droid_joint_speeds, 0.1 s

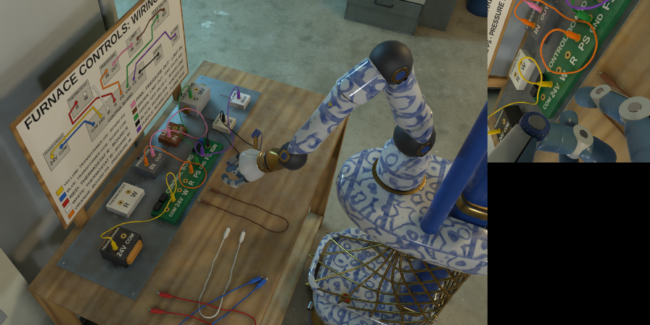R joints -44 22 -2 125 -104 31 -44, 524 246 984, 77 0 -64, -64 -1 -77, 23, tips 0 28 103, 14 7 146, -13 8 146. Torso joints 538. Base. Camera 131 1013 2071, 26 -58 -77, -91 -41 1

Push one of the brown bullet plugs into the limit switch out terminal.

[0.02, 0.01, -0.01, -0.01, -0.02, -0.02, 0.01, 0.83, 0.000, 0.000, 0.000, 0.000, 0.000, 0.000, 0.000, 0.000, 0.000, 0.000, 0.004, -0.094, 0.01]
